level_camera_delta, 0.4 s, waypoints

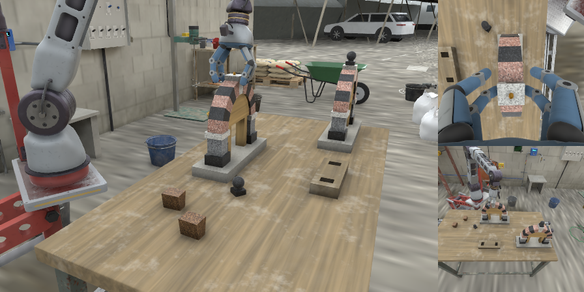R 37 169 992, -10 98 -18, -89 -1 45, 66, tips 18 -41 146, 18 41 146, -18 28 146, -18 -28 146. Base. Camera 423, 0 35 94, 100 0 0

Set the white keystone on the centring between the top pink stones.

R500501500500500500501t500500500i500500500m500515500r500485500 B500500500
